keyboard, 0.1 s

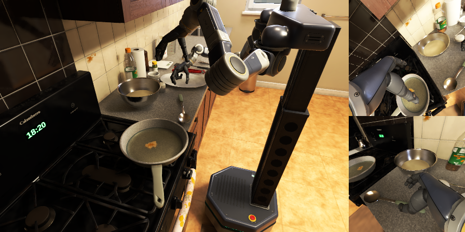R 35 546 1143, 3 74 -67, -100 1 -3, 56, tips 15 11 124, 24 83 125, 6 82 125, -10 40 66, -21 39 60. L -6 291 837, 0 100 0, 95 0 -31, 96, tips 15 12 123, 21 -106 124, 4 -106 125, -13 -107 122, -28 -104 102. Camera 1591, 0 57 82, 100 1 0

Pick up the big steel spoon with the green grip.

R> f11 s1 k1
